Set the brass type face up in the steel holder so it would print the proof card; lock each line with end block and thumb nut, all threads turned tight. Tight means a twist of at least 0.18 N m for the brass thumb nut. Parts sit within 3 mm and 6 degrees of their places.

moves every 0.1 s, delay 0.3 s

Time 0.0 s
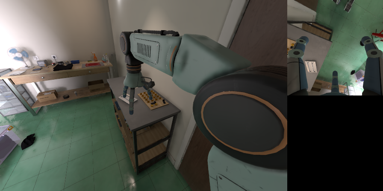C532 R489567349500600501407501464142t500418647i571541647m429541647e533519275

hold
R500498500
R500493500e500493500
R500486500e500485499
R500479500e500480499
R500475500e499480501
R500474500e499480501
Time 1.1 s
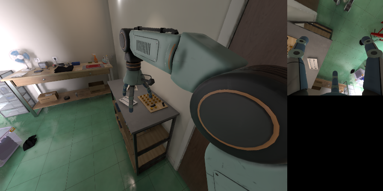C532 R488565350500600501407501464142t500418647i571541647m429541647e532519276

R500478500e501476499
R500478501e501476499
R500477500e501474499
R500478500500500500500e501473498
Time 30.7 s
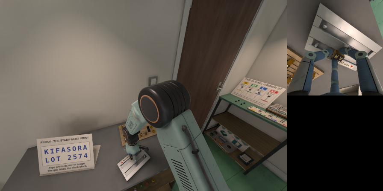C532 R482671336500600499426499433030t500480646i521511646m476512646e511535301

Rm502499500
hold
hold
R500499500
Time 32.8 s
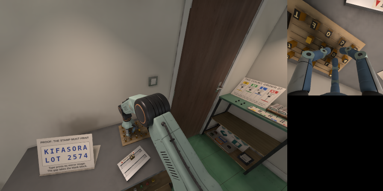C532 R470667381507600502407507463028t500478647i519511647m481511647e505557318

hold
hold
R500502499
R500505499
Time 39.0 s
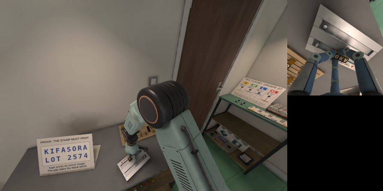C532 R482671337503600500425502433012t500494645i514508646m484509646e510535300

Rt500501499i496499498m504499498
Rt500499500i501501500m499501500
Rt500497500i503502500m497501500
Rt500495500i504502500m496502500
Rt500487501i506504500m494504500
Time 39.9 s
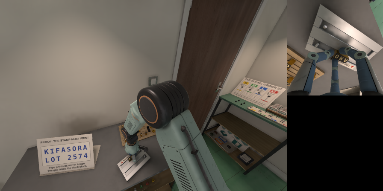C532 R482671337503600499425502434027t500483646i520511647m478512646e510535300

Rt500499500
hold
hold
R500495500
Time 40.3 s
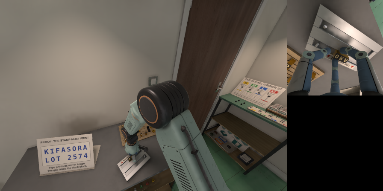C532 R482671337503600500425502434028t500478647i520511646m481511646e510535300

R500490502
R499485508501501500500
R498483516501503500500
R497487528500505499500
R496493539500506499500
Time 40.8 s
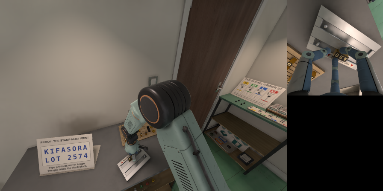C532 R482667338503600500425502434028t500478647i520511646m481511646e512533299

R495497547501507499500
R494499551502509499500
R495500554502509499500
R495501554501509499500
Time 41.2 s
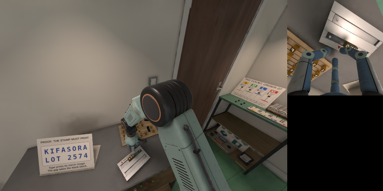C532 R480663354504600500420503441028t500478647i520511646m481511646e512537304

R494502554501509500500
R494504552502509500500
R495506549502508499500
R496507542502507499500
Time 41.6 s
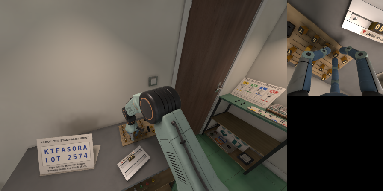C532 R478664377505600501412505452028t500478647i520511646m481511646e510549315

R497507532502505500500
R497506520502503500500
R498503511
R499501504
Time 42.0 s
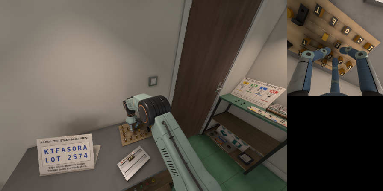C532 R477666393507600501408507462028t500478647i520511646m481511646e508564324

R500500501
hold
hold
R501502500
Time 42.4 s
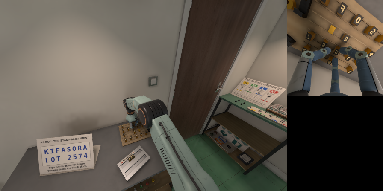C532 R476667398507600503407507463028t500478647i520511646m481511646e507567326

R501505500
R501507500
R500508500
R500508500
R500506500
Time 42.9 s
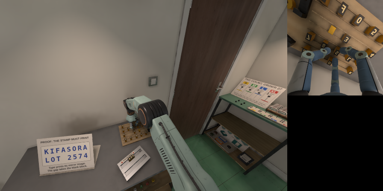C532 R476669398507600503407507463028t500478647i520511646m481511646e507568326

R500503500
hold
hold
Rt500505500i496498500m504498500
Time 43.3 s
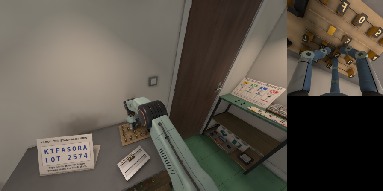C532 R476672398507600503407507463028t500478647i520511646m481511646e507569327

hold
Rt500505500i496498500m504498500
Rt500505500i499500500m500501500
Rt500505500m500501500
Rt500505500
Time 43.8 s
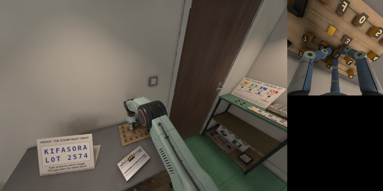C532 R476672398507600503407507463022t500482647i517510647m483509647e507569327

Rt500505500
Rt500505500
Rt500505500
Rt500505500
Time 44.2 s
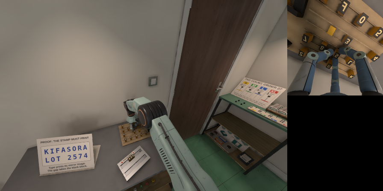C532 R476672398507600503407507463018t500488647i517510647m483510647e507569327

Rt500503498i494497498m505497498
Rt500506496i489493495m511493495
R500499500t500508494i485491492m515491492
R500495500i486493492
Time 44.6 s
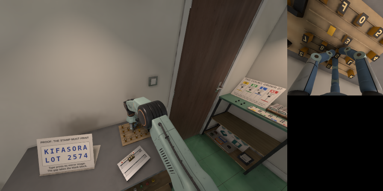C532 R476672398507600503407507463015t500493647i517510647m483510647e507569327

R500489499m514494493
R501483496i486494493
R501480491500499500500
R503483481499497501500
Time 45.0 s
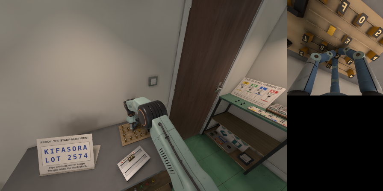C532 R476669398507600503407507463011t500494645i515508646m484508646e507568326

R505490471499495501500
R507496459499493501500
R508498450498491502500
R508499446498490502500
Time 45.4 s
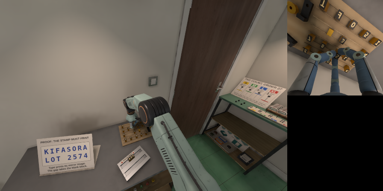C532 R477663392506600502408506461011t500494645i515508646m484508646e509557321

R509500445498490502500
R509501444498490502500
R509502445499490501500
R509503449499491501500
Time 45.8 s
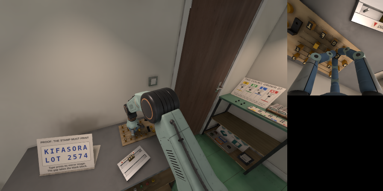C532 R481663367502600502415503447011t500494645i515508646m484508646e513542310

R507503456498492501500t500507496i486495493
R505503468498494501500
R503503480499497501500
R502502490i486495493m515495492
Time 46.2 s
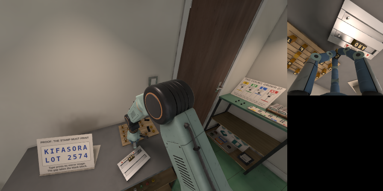C532 R484664348500600501422501437011t500494645i515508646m484508646e515533300

R501501496499499500500
hold
hold
hold
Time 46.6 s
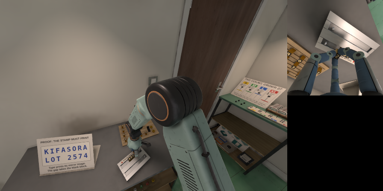C532 R485665340499600500426499433011t500494645i515508646m485508646e515531298

R501502500
R501506500500499500500
R501508500
R500509500t500506497i485496493
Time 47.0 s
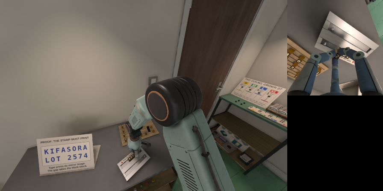C532 R485665340499600500426499433011t500494645i515508646m485508646e515531298

R500509500
R500508500
R500506500
R500505500
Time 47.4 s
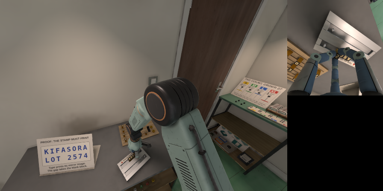C532 R485669340499600499426499432011t500494645i515508646m485508646e514533300

R498504498
R496502496
R495500495
R494500494
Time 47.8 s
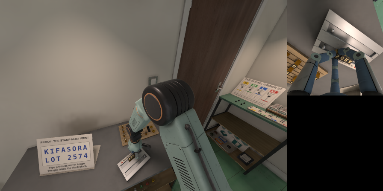C532 R485671340499600500426499432011t500494645i515509646m484508646e513535302

R494500494
R496500496
hold
Rt500505498i485495493m516496493
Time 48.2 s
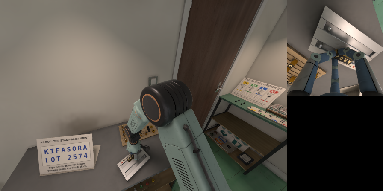C532 R483671337499600500426499432011t500494645i515509646m484508646e512535301

hold
hold
Rt500503499i492497497m508498497
Rt500500499i499500500m500499500
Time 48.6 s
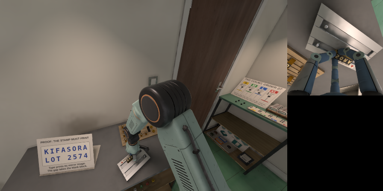C532 R482671337499600500426499432011t500494645i515509646m484508646e511535300

Rt500498500i502501500m498501500
Rt500496500i503502500m497502500
Rt500486500i507504499m494504499
Rt500486501i506504500m493505500
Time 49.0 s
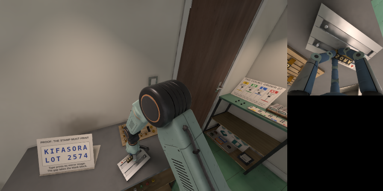C532 R482671337499600500426499432014t500493646i516509647m482509647e512535300

Ri501501500m497503500
Rm502499501
Rm504498500
hold
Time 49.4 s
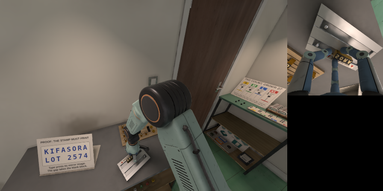C532 R482671337499600499426499432033t500479646i522513646m476513646e512535300

Ri499499500m502499500
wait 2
R500495500
R499490502500499500500
R499485508500497500500
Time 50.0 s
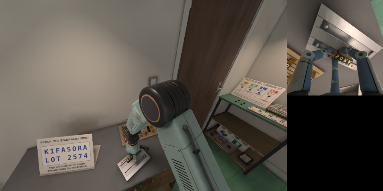C532 R482671337499600500426499432028t500478647i519511646m480511647e512535300

R499483517500496500500
R499487529499493501500
R499493540499490501500
R499498549500488501500
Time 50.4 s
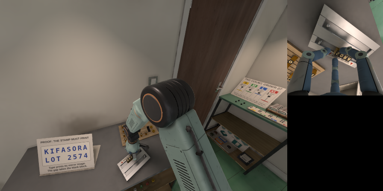C532 R482666339499600500428499430028t500478647i519511646m481511647e514533299

R498499554501486502500
R498500556501485502500
R498500555501486502500
R498500555501486501500
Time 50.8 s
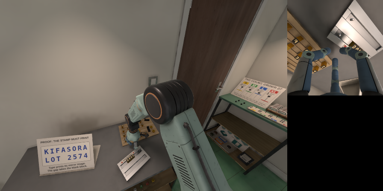C532 R482663361497600498442497418028t500478647i519511646m481511647e514539308

R498500556501486501500
R498502556501486502500
R498504556501486502500
R498506550501487502500
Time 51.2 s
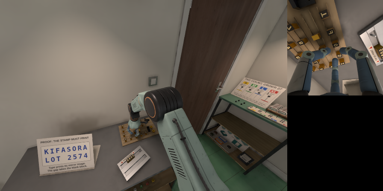C532 R481663381496600498459496409028t500478647i519511646m481511647e514553320

R498507544501489502500
R498506533501492501500
R499505522502495501500
R500503511502497501500
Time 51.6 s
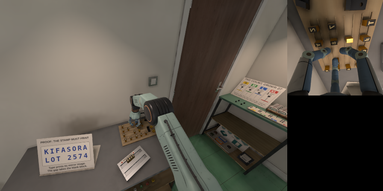C532 R480666406494600496480495402028t500478647i519511646m481511647e513574332

R500501504
hold
hold
hold
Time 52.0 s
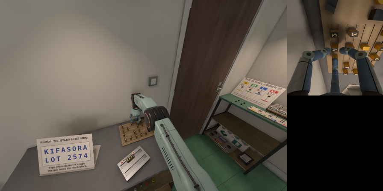C532 R480667412494600498485497401028t500478647i519511646m481511647e514583335

R500502501
R501505501500499500500
R501508501
R500508501
R500507500
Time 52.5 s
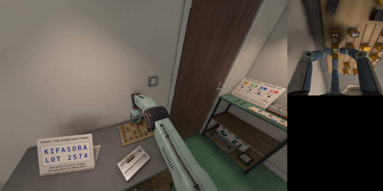C532 R480668412494600498485497401028t500478647i519511646m481511647e514584335

R500506500
hold
hold
R500500500
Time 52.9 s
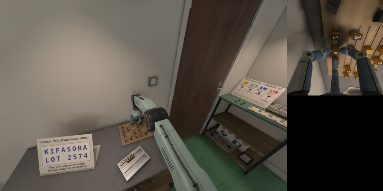C532 R480671413494600498486497401028t500478647i519511646m481511647e514586335

hold
Rt500505500i496498500m504498500
hold
Rt500505500i496498500m504498500
Rt500501500i501500500m504498500
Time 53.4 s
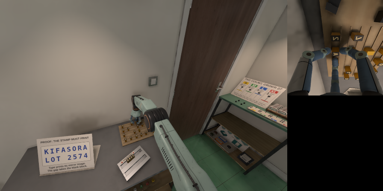C532 R480672413494600498486497401026t500479647i519511646m481511647e514586335

Rm504498500
Rm504497500
Rm504497500
Rm505497500
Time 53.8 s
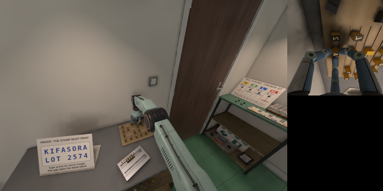C532 R480672413494600498486497401021t500482647i518511647m486508647e514586335

Rm505498500
Rt500502499i499499499m501500499
Rt500505498i494497498m504498497
Rt500508497i490494496m508495495
